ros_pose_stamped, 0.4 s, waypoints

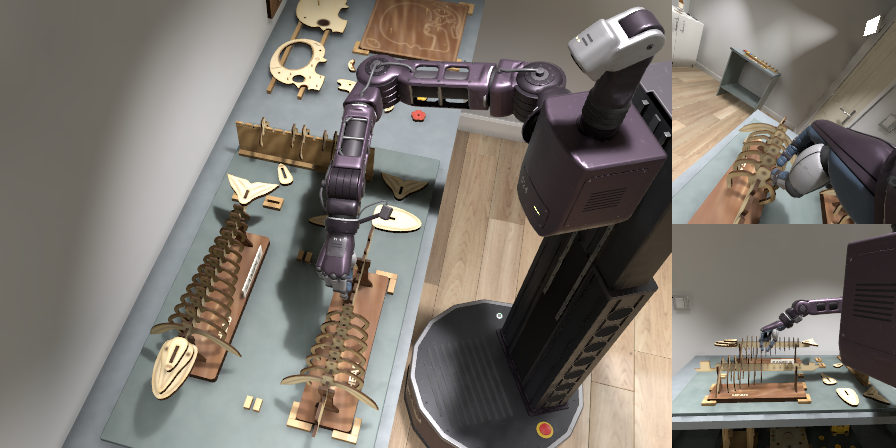R 487 54 201, -6 26 -96, 49 85 20, 0, tips 13 31 103, 13 50 105, 5 38 52, -8 36 47, -19 35 42. Base. Camera 637 659 1289, -12 -57 -81, -98 21 0
pose: {position: {x: 0.4870, y: 0.0543, z: 0.2005}, orientation: {x: -0.246, y: -0.960, z: -0.121, w: 0.062}}
gripper: {position: 0.0002}
thumb: {thumb_x: 0.0134, thumb_y: 0.0313, thumb_z: 0.1029}
index: {index_x: 0.0131, index_y: 0.0503, index_z: 0.1054}
middle: {middle_x: 0.0051, middle_y: 0.0379, middle_z: 0.0523}
ring: {ring_x: -0.0082, ring_y: 0.0363, ring_z: 0.0471}
little: {little_x: -0.0187, little_y: 0.0351, little_z: 0.0424}
base: {forward: 0.0000, left: 0.0000, turn_left: 0.000}

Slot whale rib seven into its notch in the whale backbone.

pose: {position: {x: 0.4759, y: -0.1007, z: 0.2129}, orientation: {x: -0.416, y: -0.902, z: -0.100, w: 0.056}}
gripper: {position: 0.0039}
thumb: {thumb_x: 0.0131, thumb_y: 0.0269, thumb_z: 0.1046}
index: {index_x: 0.0136, index_y: 0.0513, index_z: 0.1053}
middle: {middle_x: 0.0052, middle_y: 0.0367, middle_z: 0.0611}
ring: {ring_x: -0.0081, ring_y: 0.0338, ring_z: 0.0545}
little: {little_x: -0.0176, little_y: 0.0326, little_z: 0.0485}
base: {forward: 0.0000, left: 0.0002, turn_left: 0.000}
